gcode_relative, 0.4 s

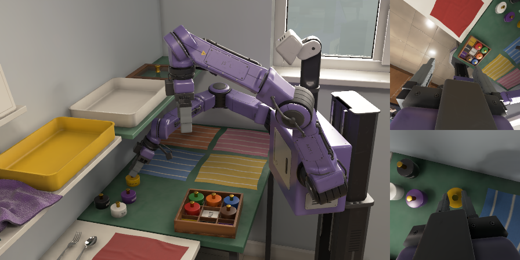R 652 -242 838, 57 1 -82, 2 -100 0, 32. L 474 215 1231, 0 0 -100, 0 -100 0, 94. Base. Camera 557 1340 1709, -9 -91 -41, -99 11 -3

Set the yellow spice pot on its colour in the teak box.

T1 G91 G1 X4.5 Y-0.9 Z-4.8
